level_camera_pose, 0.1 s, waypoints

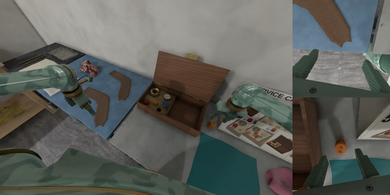R 401 507 252, 0 100 -1, 95 -1 -31, 54. L -300 436 276, -1 100 0, 77 1 -64, 88. Base. Head 14 52. Camera 610, 0 78 62, 100 0 0
R600627313500600499595499469054 L425609319499600500577501436088 B500500500 E500500

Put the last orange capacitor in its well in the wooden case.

R600640313501600499595499469038 E500495
